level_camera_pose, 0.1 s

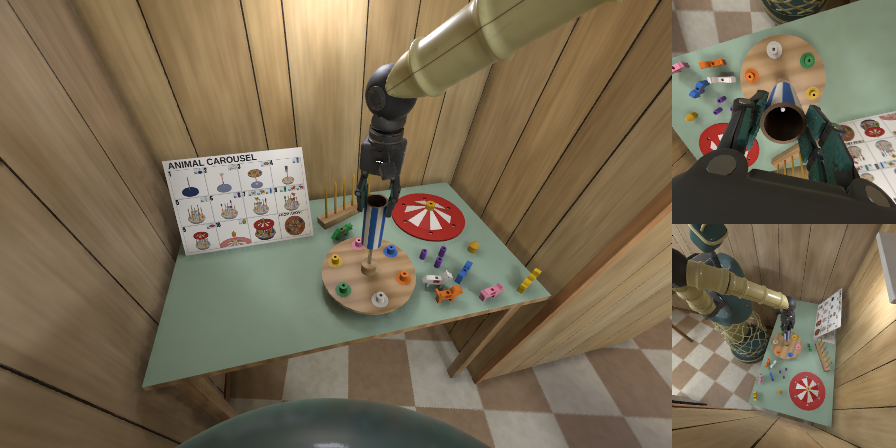R 91 376 476, 0 100 0, -95 0 31, 51. Base. Head 3 43. Camera 674, 0 68 73, 100 0 0
R523594369500600500405500531051 B500500500 E500500

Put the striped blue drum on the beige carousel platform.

R523604369500600500405500531047
